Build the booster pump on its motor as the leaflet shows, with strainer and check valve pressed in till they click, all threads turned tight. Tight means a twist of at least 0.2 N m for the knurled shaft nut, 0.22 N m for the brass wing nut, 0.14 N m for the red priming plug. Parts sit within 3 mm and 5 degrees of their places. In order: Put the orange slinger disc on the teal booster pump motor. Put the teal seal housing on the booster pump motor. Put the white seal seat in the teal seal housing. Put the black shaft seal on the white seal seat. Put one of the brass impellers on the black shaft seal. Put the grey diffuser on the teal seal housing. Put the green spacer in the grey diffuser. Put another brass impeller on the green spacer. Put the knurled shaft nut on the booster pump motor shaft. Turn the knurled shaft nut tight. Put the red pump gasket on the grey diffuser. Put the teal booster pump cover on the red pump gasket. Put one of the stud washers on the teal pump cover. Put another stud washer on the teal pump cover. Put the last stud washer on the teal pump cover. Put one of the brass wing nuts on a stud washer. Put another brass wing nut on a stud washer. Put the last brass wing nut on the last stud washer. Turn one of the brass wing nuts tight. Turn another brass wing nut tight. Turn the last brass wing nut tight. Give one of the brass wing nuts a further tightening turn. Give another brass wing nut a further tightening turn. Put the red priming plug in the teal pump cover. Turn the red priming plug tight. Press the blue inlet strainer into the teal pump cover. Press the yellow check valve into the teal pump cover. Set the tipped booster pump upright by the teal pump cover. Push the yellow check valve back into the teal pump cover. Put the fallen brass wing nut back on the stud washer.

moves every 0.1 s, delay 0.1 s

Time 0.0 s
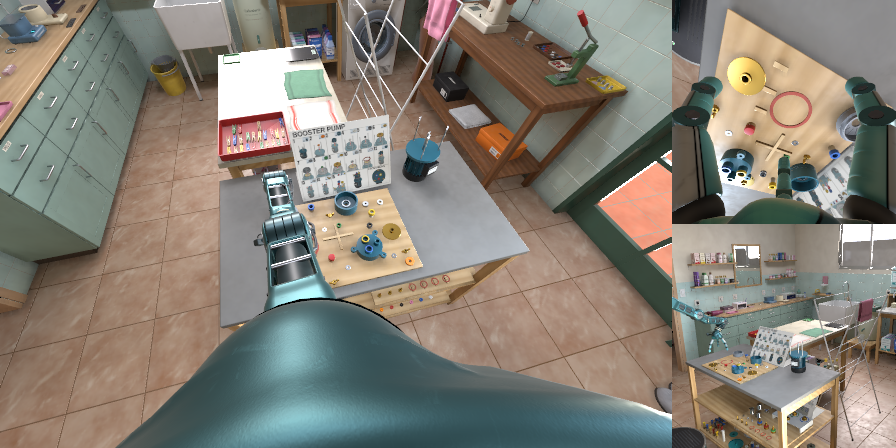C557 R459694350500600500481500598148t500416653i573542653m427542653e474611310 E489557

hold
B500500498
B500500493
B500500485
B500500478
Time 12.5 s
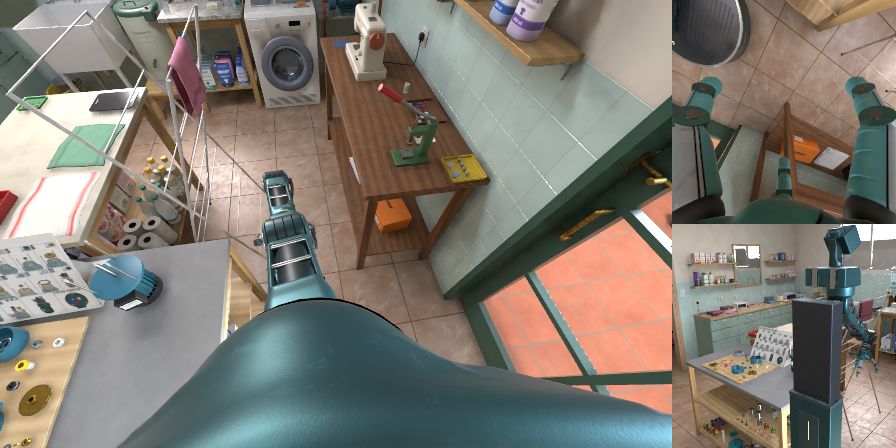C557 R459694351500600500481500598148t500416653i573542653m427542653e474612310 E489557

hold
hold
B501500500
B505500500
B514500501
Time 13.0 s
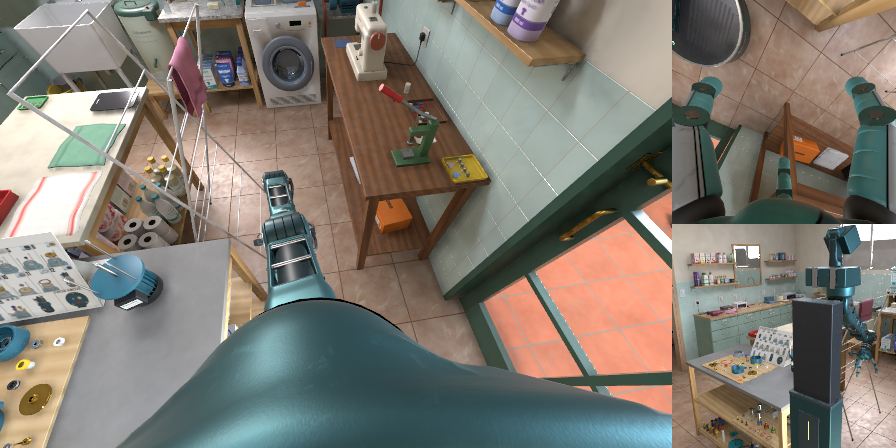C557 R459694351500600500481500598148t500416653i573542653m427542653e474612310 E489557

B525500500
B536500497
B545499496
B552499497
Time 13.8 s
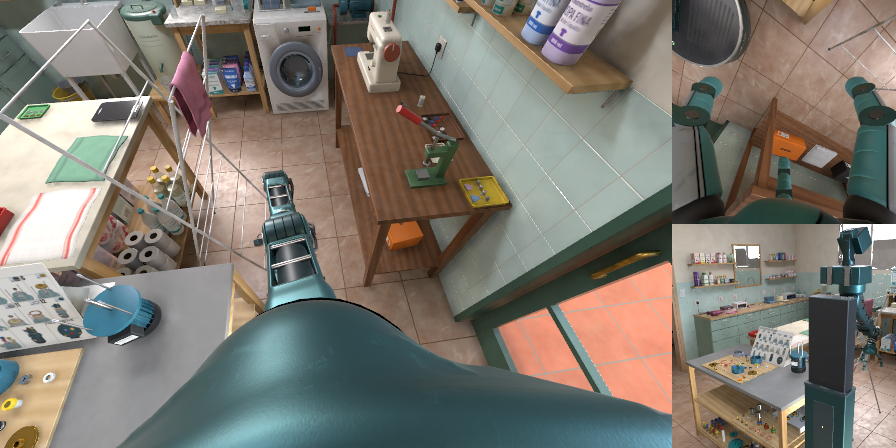C557 R458694351500600500481500598148t500416653i573542653m427542653e474612310 E489557

B570499505
B568499506
B564499507
B559499507
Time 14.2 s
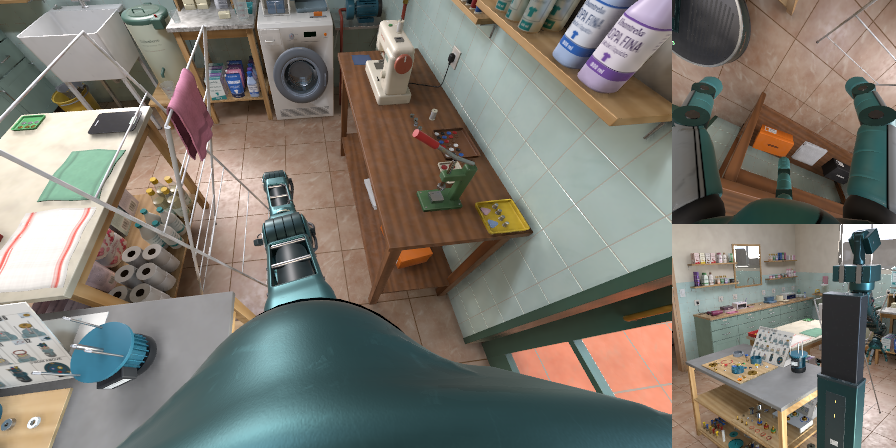C557 R459694350500600500481500598148t500416653i573542653m427542653e474611309 E489557

B553499507
B545499507
B537499506
B527499505
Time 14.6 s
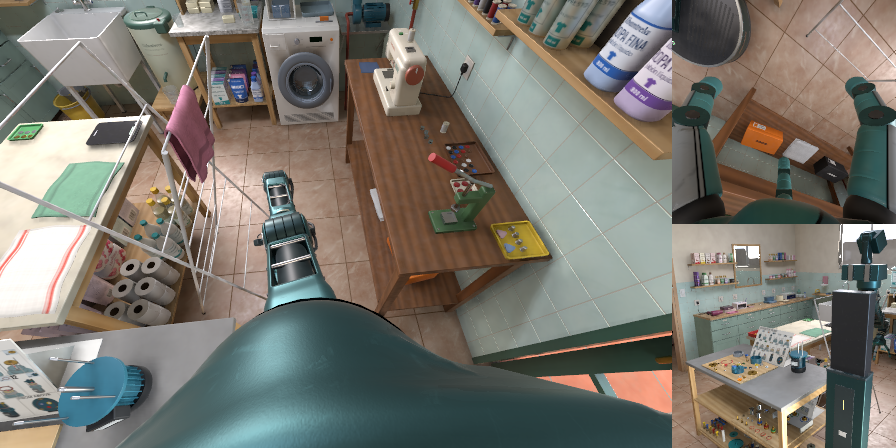C557 R459694350500600500481500598148t500416653i573542653m427542653e474611309 E489557

B517499504
hold
B501499502
hold
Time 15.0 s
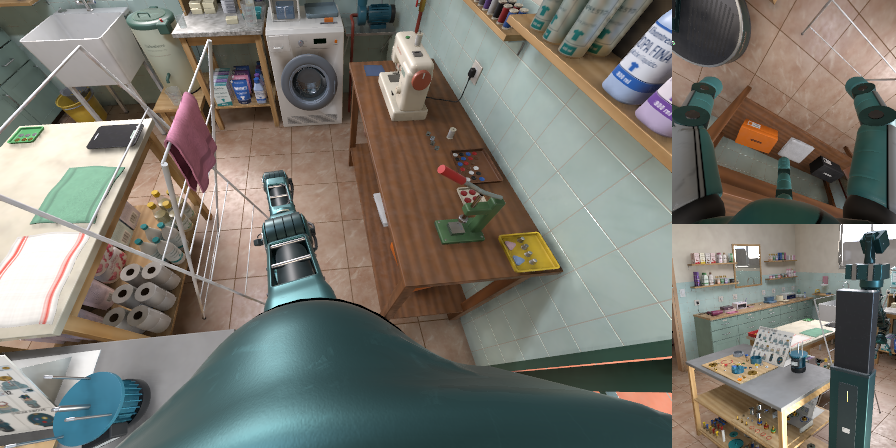C557 R459694350500600500481500598148t500416653i573542653m427542653e474611308 E489557

hold
B500499500
B500499501
B501499504
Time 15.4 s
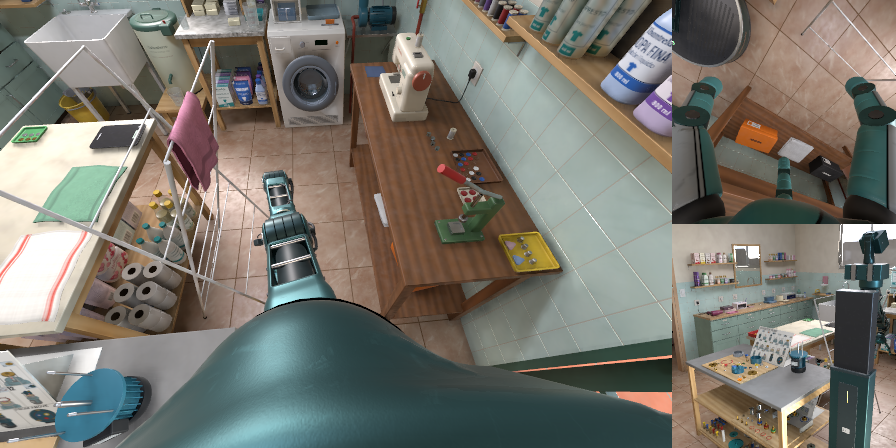C557 R459694351500600500481500598148t500416653i573542653m427542653e474612310 E489557

B501499506
B502499508
B502499509
B502499511
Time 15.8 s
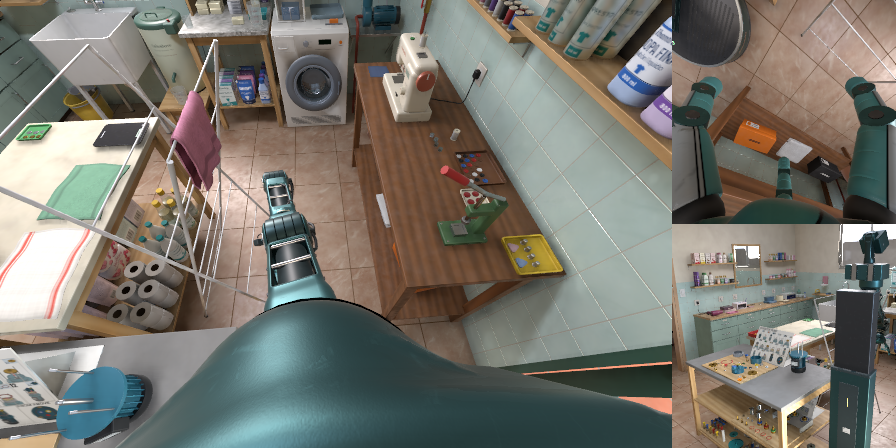C557 R459694351500600500481500598148t500416653i573542653m427542653e474612310 E489557

B502499513
B503499514
B503499515
B503499516
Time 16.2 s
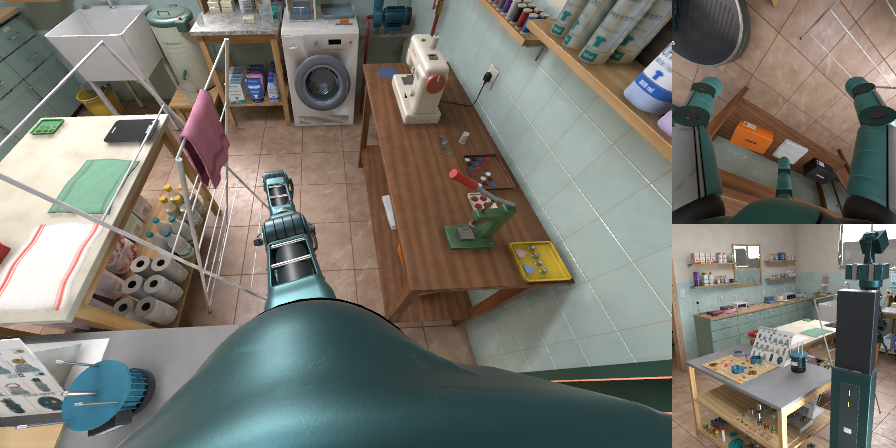C557 R459694350500600500481500598148t500416653i573542653m427542653e474612309 E489557

B503499517
B504499517
B504499518
B504499519
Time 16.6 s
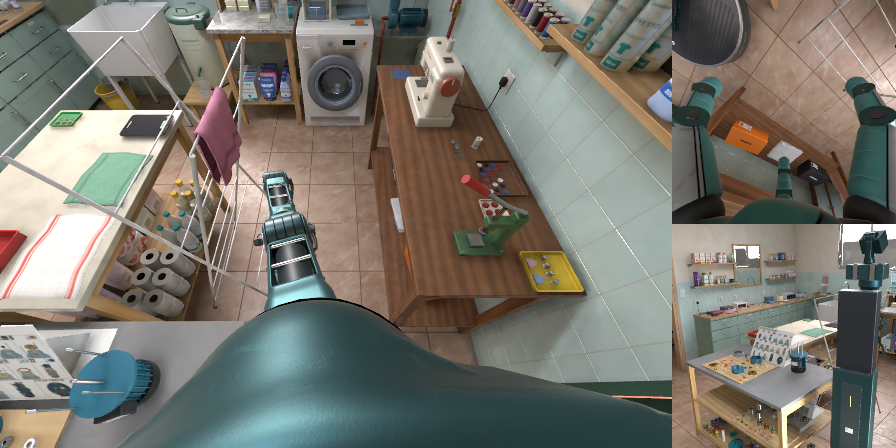C557 R459694350500600500481500598148t500416653i573542653m427542653e474612310 E489557

B504499519
B504499518
B503499518
B503499518
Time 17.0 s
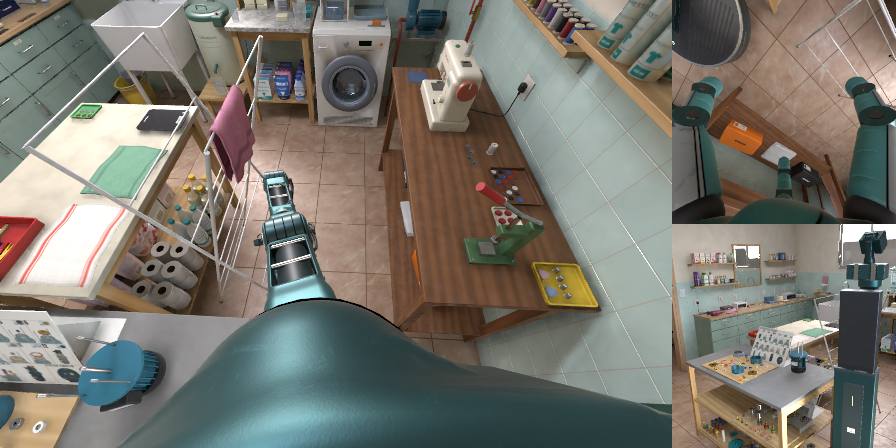C557 R459694350500600500481500598148t500416653i573542653m427542653e474612309 E489557

B504499517
B504499516
B503499516
B503499515
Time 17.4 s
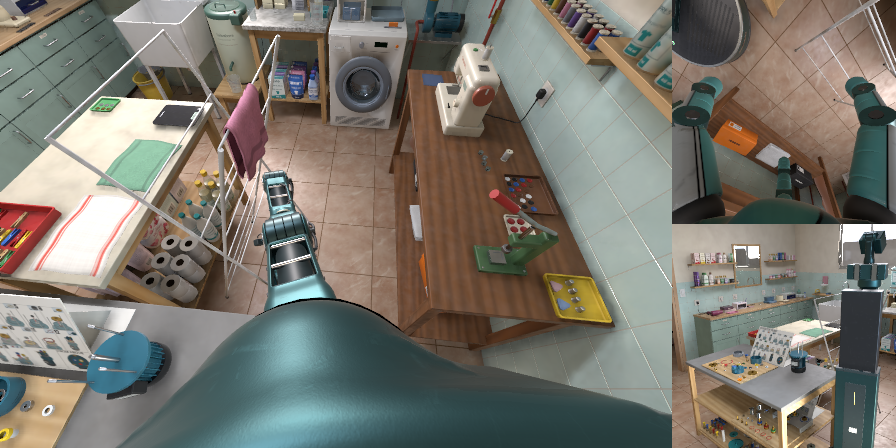C557 R459694351500600500481500598148t500416653i573542653m427542653e474612310 E489557

B503499513
B503499512
B502499511
B502499509
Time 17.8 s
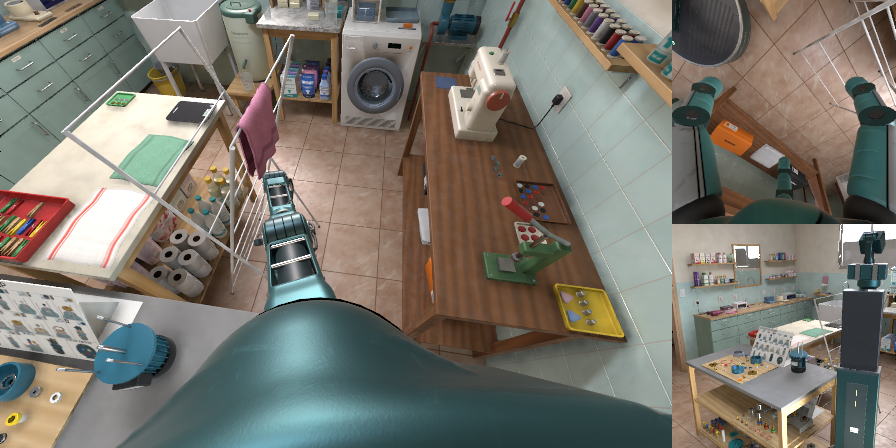C557 R459694350500600500481500598148t500416653i573542653m427542653e474612310 E489557

B501499507
B501499505
B501499504
hold
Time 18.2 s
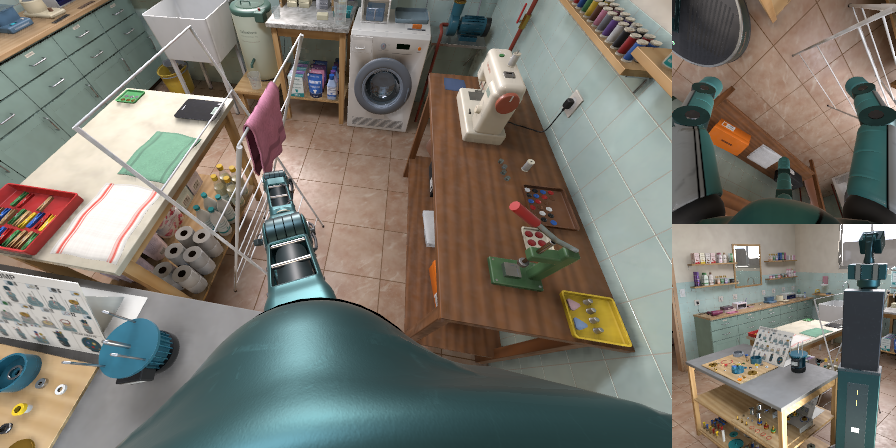C557 R459694350500600500481500598148t500416653i573542653m427542653e474612309 E489557

hold
hold
B500499500
B500499501
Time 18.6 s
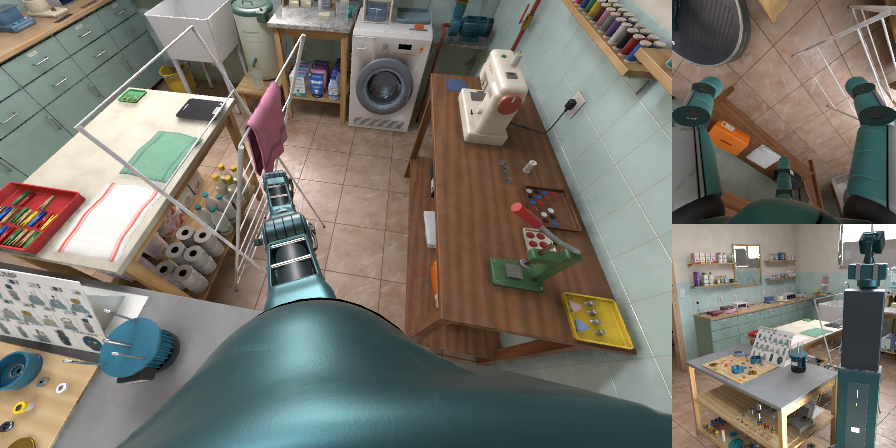C557 R459694350500600500481500598148t500416653i573542653m427542653e474612309 E489557

B500499502
B501499503
B501499504
B501499505
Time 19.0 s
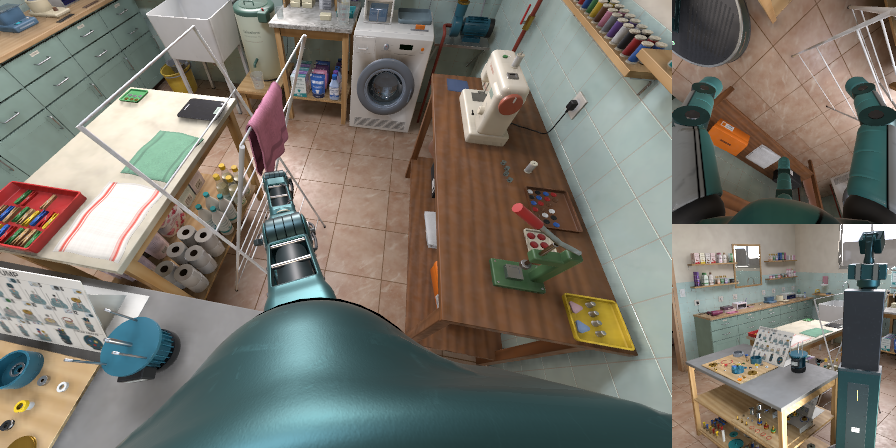C557 R459694351500600500481500598148t500416653i573542653m427542653e474612310 E489557

B500499505
B501499505
B501499506
B501499507
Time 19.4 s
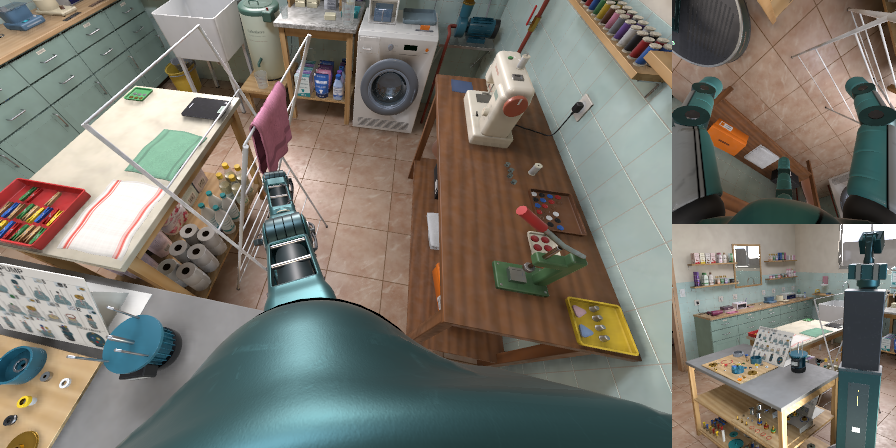C557 R459694350500600500481500598148t500416653i573542653m427542653e474612309 E489557

B501499507
B501499506
B501499507
B501499508
